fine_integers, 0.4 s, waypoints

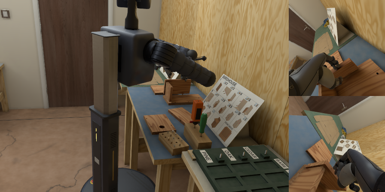R 502 93 166, 45 -7 -89, 42 90 14, 0, tips 21 44 80, 18 47 124, 6 44 74, -10 40 66, -23 38 59. L 582 22 159, 0 -1 -100, -49 -87 0, 30, tips 15 -24 124, 23 -69 125, 6 -70 125, -10 -40 66, -22 -39 59. Base. Camera -800 -1018 723, 64 67 -39, 74 -67 6
50247,9252,16600,6200,26008,568,0,2075,4428,8018,1765,4746,12411,638,4374,7408,-1005,3979,6587,-2264,3831,5936,58233,2158,15858,30339,-7985,63,3043,1457,-2397,12398,2345,-6916,12539,641,-6964,12544,-997,-4023,6578,-2168,-3923,5936,0,0,0

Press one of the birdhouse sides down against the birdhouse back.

50187,9215,15104,6302,25977,529,0,2153,4431,8072,1764,4710,12460,639,4382,7410,-1003,3980,6578,-2263,3832,5928,58254,2177,14716,30337,-7980,64,3041,1450,-2393,12394,2343,-6924,12537,643,-6944,12538,-990,-4019,6545,-2164,-3942,5940,15,0,3
